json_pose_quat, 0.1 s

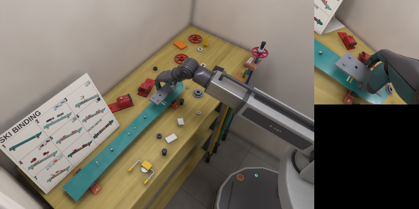R 738 -130 108, 0 0 -100, 95 -31 0, 49, tips 15 13 122, 24 77 123, 6 77 123, -8 28 64, -17 31 56. Base. Camera 490 627 1019, 21 -58 -79, -94 -35 0
{"arm": {"position": [0.738, -0.130, 0.108], "rotation": [0.001, -0.810, -0.587, 0.000], "gripper": 0.049, "thumb": [0.015, 0.013, 0.122], "index": [0.024, 0.077, 0.123], "middle": [0.006, 0.077, 0.123], "ring": [-0.008, 0.028, 0.064], "little": [-0.017, 0.031, 0.056]}, "base": [0.000, 0.000, 0.000]}

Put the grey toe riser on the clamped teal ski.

{"arm": {"position": [0.738, -0.130, 0.109], "gripper": 0.035, "thumb": [0.014, 0.025, 0.120], "index": [0.023, 0.070, 0.123], "middle": [0.007, 0.068, 0.121], "ring": [-0.008, 0.029, 0.063], "little": [-0.017, 0.031, 0.057]}, "base": [0.016, 0.049, 0.002]}
